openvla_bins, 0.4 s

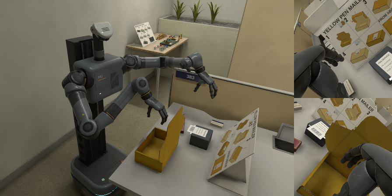R 54 111 1202, -5 87 50, 91 25 -34, 78, tips 17 0 124, 28 93 125, 6 94 125, -17 94 121. L 360 -31 1320, -6 87 50, -82 -32 47, 96, tips 17 13 122, 29 -106 123, 6 -107 125, -18 -107 121. Base. Camera 875, 5 -87 -49

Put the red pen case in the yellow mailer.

169 120 191 128 112 119 206 128 128 128 128 128 128 128 128 128 128 128 128 172 176 168 129 123 125 255 128 128 128 128 128 128 128 128 128 128 128 128 128 128 128
